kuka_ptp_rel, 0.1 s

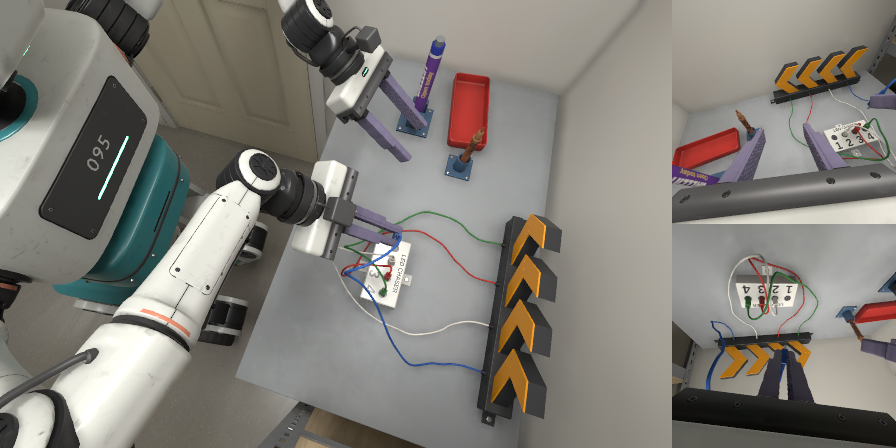R joints 118 13 -113 110 -120 68 -58, 548 11 211, 74 9 -67, 11 96 26, 11. L joints 124 58 -125 124 -124 46 -114, 561 204 212, 73 -21 -65, -28 -96 -1, 68. Torso joints 310. Camera 498 -187 749, -7 35 -93, 98 17 -1

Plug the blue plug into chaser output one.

R: PTP_REL {A1 -0.56, A2 -2.39, A3 -1.60, A4 -1.68, A5 -1.13, A6 -1.23, A7 -5.81}
R: GRIP(0.0)
L: PTP_REL {A1 0.08, A2 0.03, A3 0.00, A4 -0.02, A5 0.14, A6 -0.01, A7 -0.11}
